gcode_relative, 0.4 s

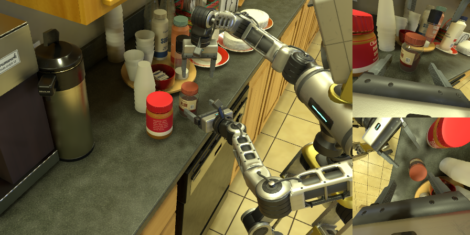R 359 -351 186, 1 0 -100, 98 -22 1, 84. L 361 -301 73, 25 -95 -18, -97 -26 0, 96. Camera 772 701 934, -24 -73 -64, -96 28 3

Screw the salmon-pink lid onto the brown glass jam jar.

T1 G91 G1 X-12.7 Y12.4 Z18.2
T2 G91 G1 X-6.8 Y25.3 Z10.3 A0.0 B0.0 C0.2 S96.4
